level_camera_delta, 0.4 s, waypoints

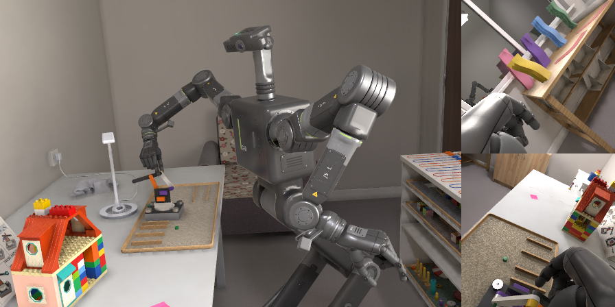R -327 503 1786, 24 97 -7, -11 -5 -99, 25, tips 14 19 124, 15 75 125, 6 44 73, -10 41 64, -22 39 58. L 305 526 884, 44 89 -9, -76 42 49, 35, tips 15 -12 124, 15 -81 125, 7 -44 74, -10 -41 66, -22 -39 60. Base. Camera 696, -2 24 97, 100 7 0

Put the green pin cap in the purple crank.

R498493500t500500499i500499500m500500501r500499503l500500502 L500500500500500500501t500500500i500500500m499500499r500500500l500500500 B500500500
